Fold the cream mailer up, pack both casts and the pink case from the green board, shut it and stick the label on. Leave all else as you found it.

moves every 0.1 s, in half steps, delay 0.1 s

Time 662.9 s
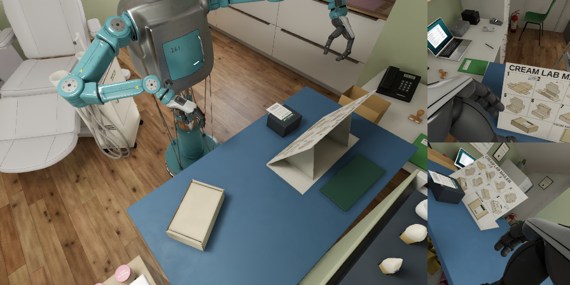C551 R468682421521597492591478465058t515510624i521583626m505583625e364639419 L608643477457578455410463523044t515482624i521424625m504424625e557609558

B493461550
B494469539
B496478527
B498488515
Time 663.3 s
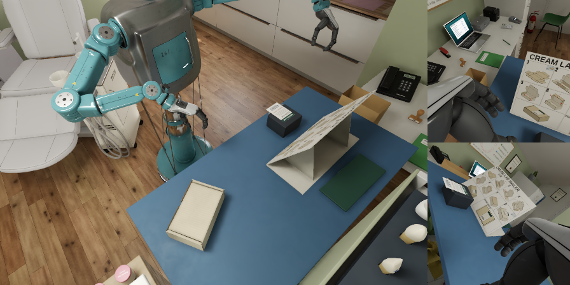C551 R470682419522597495595478477058t515510624i521583626m505583625e367639404 L601643492463578450408463511044t515482624i521424625m504424625e541609565

hold
hold
hold
hold
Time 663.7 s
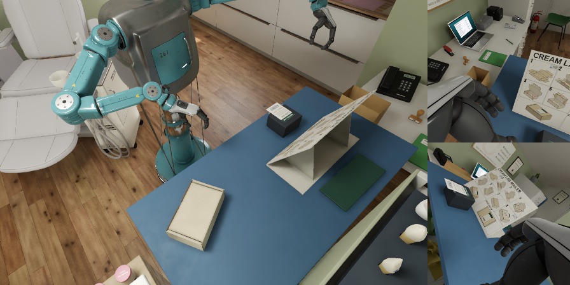C551 R470682419522597495595478478058t515510624i521583626m505583625e367639403 L601643493463578450408463511044t515482624i521424625m504424625e540609566

hold
hold
hold
L481518496500504484500t500498500i500502500m500502500
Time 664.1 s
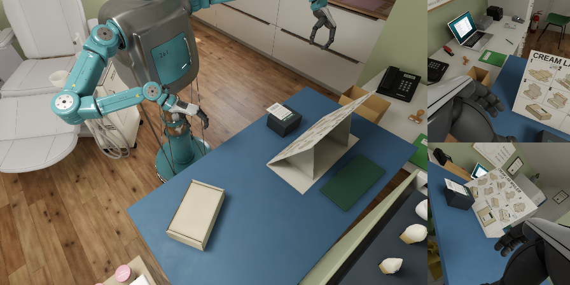C551 R470682419522597495595478478058t515510624i521583626m505583625e367639403 L601643493463578450408463511044t515482624i521424625m504424625e540609566

L458536489498510468500t500495500i500505500m500505500
L444546488497514458500
L440548487495514454500t500496500i500505500m500505500
L434554484495516454500t500496500
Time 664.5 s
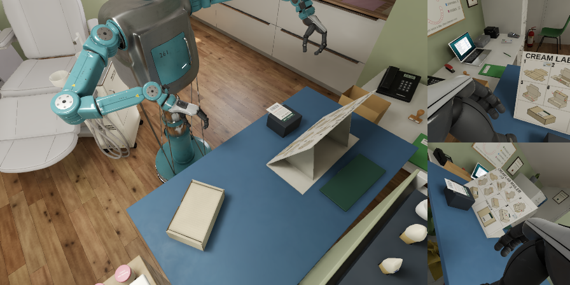C551 R470682419522597495595478478058t515510624i521583626m505583625e367639403 L592652491483585451402491518034t515478624i521429625m504429625e538614582

L431556482497518454500t500495499i500504499
L434556484496518452500t500499500i500501500m500501500
L434558484496518450500t500498500i500502500m500501500
L434558484496518450500t501493499i500505499m500503499
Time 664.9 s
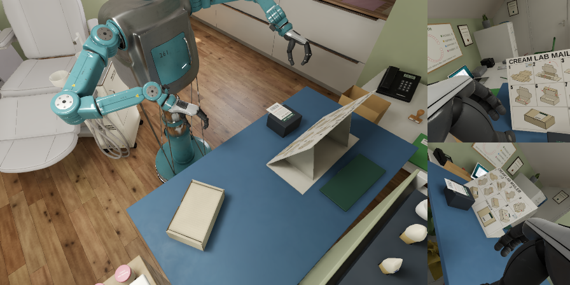C551 R470682419522597495595478478058t515510624i521583626m505583625e367639403 L579664487507586450408525530029t515475624i521432625m504431625e536621590

L436556483494516452500t500499500i500501500m500501500
L436556483494516452500t500502500i500498500
L436556483496516450500t499504501m500499501e495552491
L438556485496516450500e496552480
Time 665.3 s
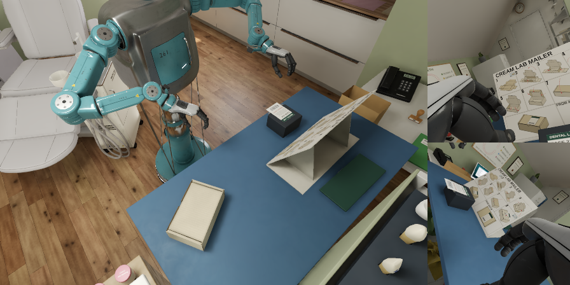C551 R470682419522597495595478478058t515510624i521583626m505583625e367639403 L566676484530578445426555539027t515474624i521432625m504432625e535632590

L438558485494516450500
L438560485496518450500
L438558483496518450500
L450546488495514460500
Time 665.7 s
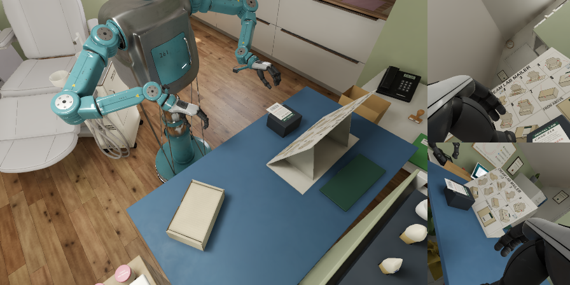C551 R470682419522597495595478478058t515510624i521583626m505583625e367639403 L553687481548563438455578544029t515475624i521431625m504431626e533644585

L475522493498506480500
L494504499
hold
hold
L509528491500502500500
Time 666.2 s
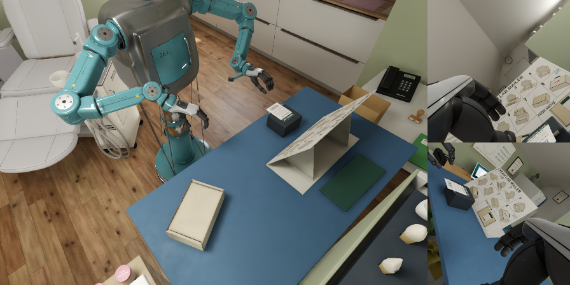C551 R470682419522597495595478478058t515510624i521583626m505583625e367639403 L550690480552558437464582545029t515475624i521431625m504431626e532648583

L516558480500504500500e498524466
L519570476500504500500
L519564476500504500500
L519548476
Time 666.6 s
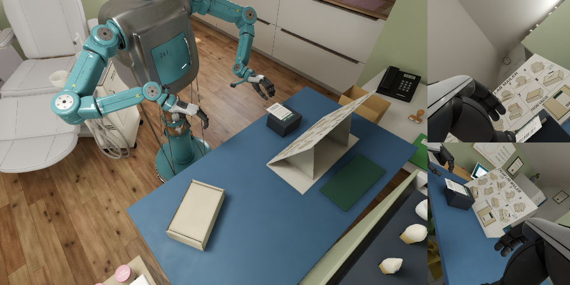C551 R470682419522597495595478477058t515510624i521583626m505583625e367639403 L553701476550557435465582545029t515475624i521431625m504431626e531654576

L521528471500502500500
L525512469
L523504471
L514500482
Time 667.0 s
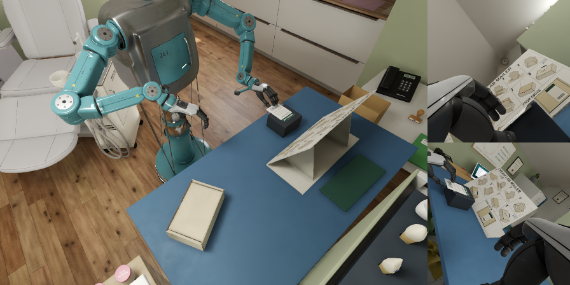C551 R470682419522597495595478478058t515510624i521583626m505583625e367639403 L558707470549557434466582546029t515475624i521431625m504431626e530656569

hold
hold
L500500500
Lt500496500i500501501m500504500
L500498500t500494500i500503501m500506500
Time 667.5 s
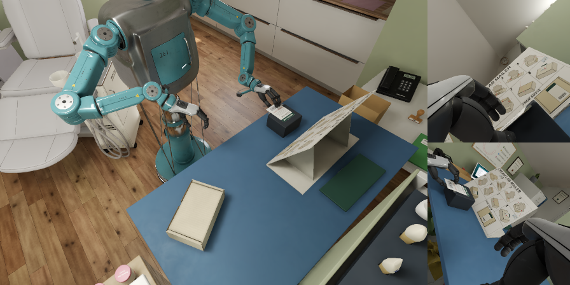C551 R470682419522597495595478478058t515510624i521583626m505583625e367639403 L559707468549557434465582546029t515475624i521431625m504431626e530656569

L498496502t500494500i500504500
L498496502t500495500i500507500m500506500
L496496502t500495500i500507500m500506500
L498494502t500496500i500506500m500506500
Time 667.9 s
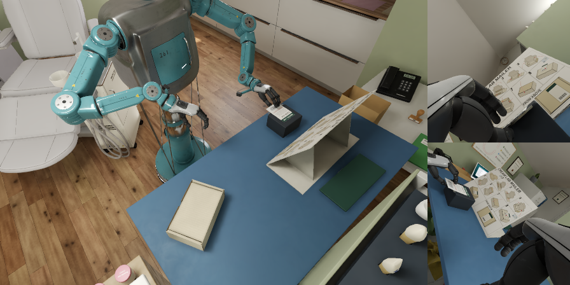C551 R470682419522597495595478478058t515510624i521583626m505583625e367639403 L559706468549557435465582546016t515468625i521437626m504439626e530656569

L498494504t500495500i500507500m500506500
L498496504t500495500i500507500m500506500
L498496502t500495500i500507500m500506500
L498496502t500495500i500506499
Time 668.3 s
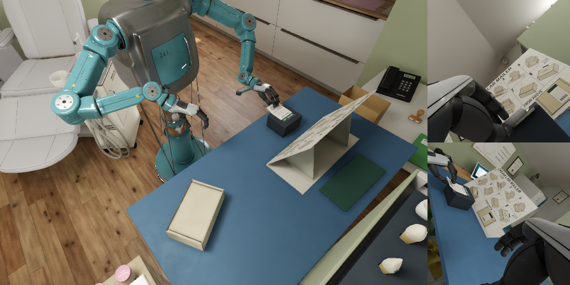C551 R470682419522597495595478478058t515510624i521583626m505583625e367639403 L558705469549557434465582546002t515463625i521445626m504446626e530655570

L498498502t500495500m500503499
L498500502t500493498i500506498m500503498
Lt501486494i499510496m500506496
Lt502480491i499514494m500508496
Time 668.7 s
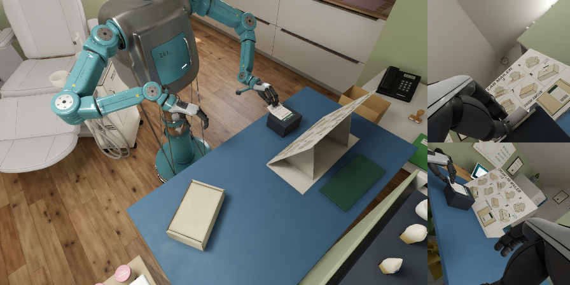C551 R470682419522597495595478478058t515510624i521583626m505583625e367639403 L558705469549557434465582546000t515461625i521448626m504448626e530655571

hold
Lt502480492i499514494
hold
L496500502
